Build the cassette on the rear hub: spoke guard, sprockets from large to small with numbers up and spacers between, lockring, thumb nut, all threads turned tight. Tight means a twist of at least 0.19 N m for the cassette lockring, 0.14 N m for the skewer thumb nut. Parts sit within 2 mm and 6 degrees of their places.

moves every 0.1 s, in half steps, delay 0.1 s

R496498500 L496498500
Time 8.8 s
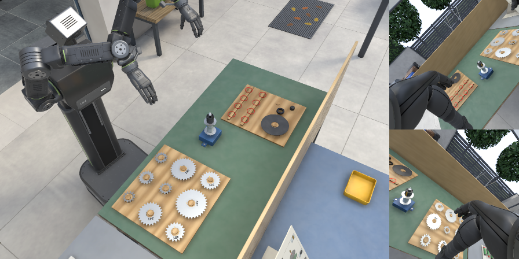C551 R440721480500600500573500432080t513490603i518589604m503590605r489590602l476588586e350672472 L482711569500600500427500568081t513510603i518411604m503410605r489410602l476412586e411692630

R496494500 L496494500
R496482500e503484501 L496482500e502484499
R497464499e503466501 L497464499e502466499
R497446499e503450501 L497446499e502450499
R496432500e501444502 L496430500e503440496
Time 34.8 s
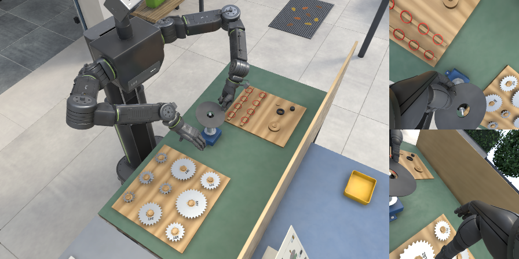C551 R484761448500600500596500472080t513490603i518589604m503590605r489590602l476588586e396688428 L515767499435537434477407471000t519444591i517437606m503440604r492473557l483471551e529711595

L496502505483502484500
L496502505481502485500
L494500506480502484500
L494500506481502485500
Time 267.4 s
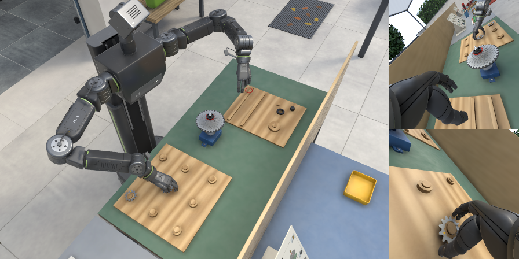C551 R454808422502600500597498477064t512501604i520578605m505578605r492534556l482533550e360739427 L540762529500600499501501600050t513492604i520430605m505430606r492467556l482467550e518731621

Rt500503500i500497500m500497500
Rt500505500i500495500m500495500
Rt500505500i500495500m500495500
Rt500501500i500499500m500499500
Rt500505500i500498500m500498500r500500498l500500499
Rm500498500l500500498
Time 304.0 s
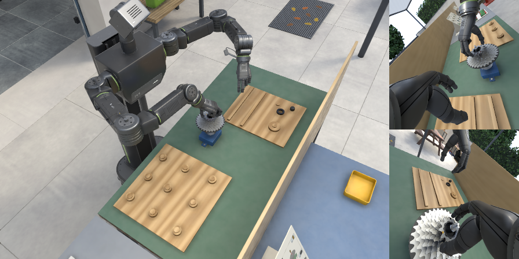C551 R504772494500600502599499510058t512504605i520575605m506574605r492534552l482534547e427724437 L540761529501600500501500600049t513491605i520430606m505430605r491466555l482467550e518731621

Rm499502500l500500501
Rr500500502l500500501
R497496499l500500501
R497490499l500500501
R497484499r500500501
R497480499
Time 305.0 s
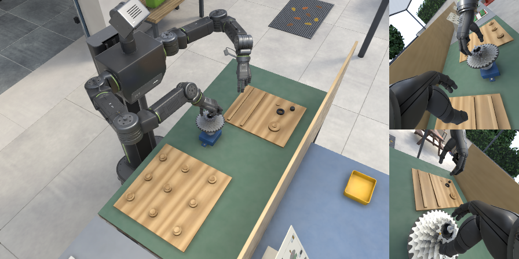C551 R504769494500600502599499510059t512503605i520576605m505576605r492534555l482533549e427722437 L540761529501600500501500600049t513491605i520430606m505430605r491466555l482467550e518731621

hold
R496498502l501500500
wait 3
R497484499
R495468496
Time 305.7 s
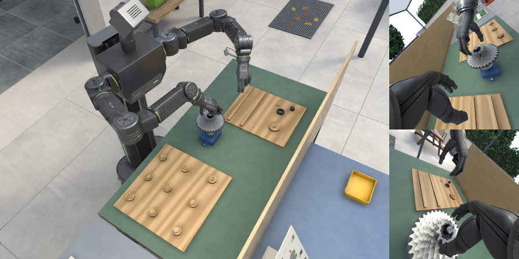C551 R504769494500600502599499510059t512503605i520576605m505576605r492534555l482533550e427722437 L540761529501600500501500600049t513491605i520430606m505430605r491466555l482467550e518731621

R491454482500502500500
R483450464500504500500
R470462432500506500500
R460478404498508501500
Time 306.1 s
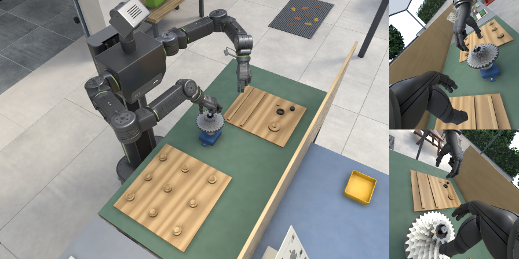C551 R502762491501600502600499509059t512503605i520576605m505576605r492534555l482533550e422719435 L540761529501600500501500600049t513491605i520430606m505430605r491466555l482467550e518731621

R453494382498510501500
R450500373498510501500
R449502371498510501500
R447502372498510501500
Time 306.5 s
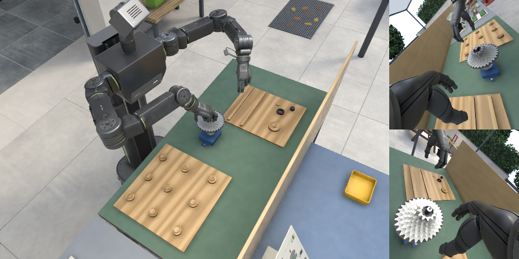C551 R496761473500600501600500504059t512503605i520576605m505576605r492534555l482533550e408720427 L540761529501600500501500600049t513491605i520430606m505430605r491466555l482467550e518731621

R449502380498510501500
R455500390498510501500
R464500411498508501500
R471500434498506501500
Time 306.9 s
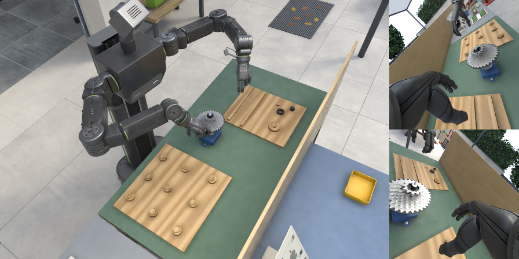C551 R488761454500600501600500499059t512503605i520576605m505576605r492534555l482533550e395723424 L540761529501600500501500600049t513491605i520430606m505430605r491466555l482467550e518731621

R483500459
R490500481
hold
hold
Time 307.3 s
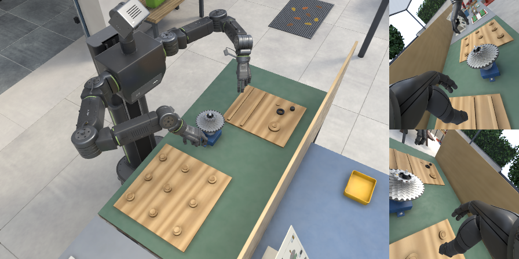C551 R486761447500600500600500497059t512503605i520576605m505576605r492534555l482533550e391724424 L540761529501600500500500600049t513491605i520430606m505430605r491466555l482467550e518731621

hold
L498500501
L507504496499494503500
Re503502501 L532512488499480507500e511494483
Re503494501 L571526476500458513500e520488465
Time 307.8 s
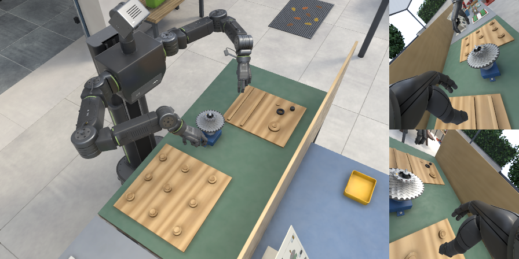C551 R486761447500600500600500497059t512503605i520576605m505576605r492534555l482533550e391724424 L541762528499600500497500600049t513491605i520430606m505430605r491466555l482467550e518731620

L613542469502436517500e529482448
L652556471504416516500e535472434
L681558487506402508500e536464424
L698546510505396497500e529454428
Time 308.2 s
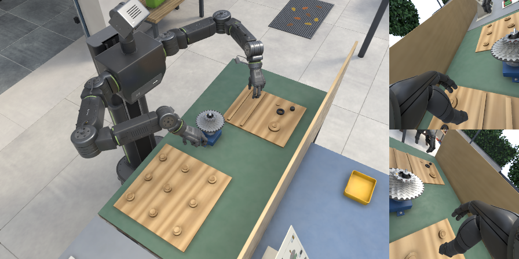C551 R486762447500600500600500497059t512503605i520576605m505576605r492534555l482533550e391723424 L562770524489599500459496591049t513491605i520430606m505430605r491466555l482467550e523728611

L696522531505402484500e521450434
L675500547503416476500e515452444
L636484547501436477500e509460457
L587482535501460481500e506472469
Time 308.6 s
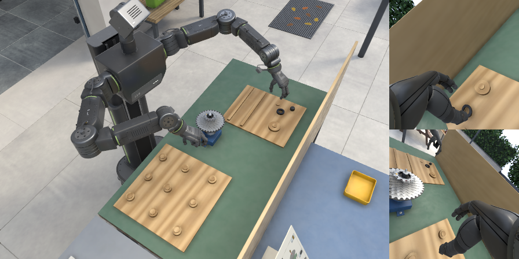C551 R486762447500600500600500497059t512503605i520576605m505576605r492534555l482533550e391723424 L590773529497600498422498562049t513491605i520430606m505430605r491466555l482467550e526721602

L544486519501478488500
hold
hold
hold
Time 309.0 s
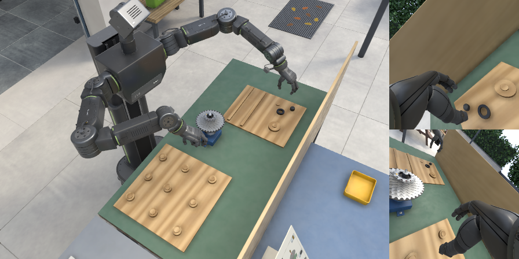C551 R486761447500600500600500497059t512503605i520576605m505576605r492534555l482533550e391723424 L596771531501600498416502555049t513491605i520430606m505430605r491466555l482467550e526719601

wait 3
L496498500
hold
L496498500
hold
hold
L496510500
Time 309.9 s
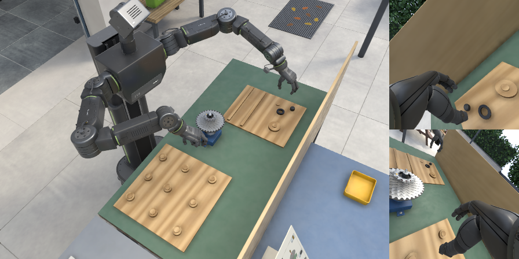C551 R486761447500600500600500497059t512503605i520576605m505576605r492534555l482533550e391723424 L596771531502600499416502555049t513491605i520430606m505430605r491466555l482467550e526719601

L496524500e505520497
L496548500
L498566501
L498588501
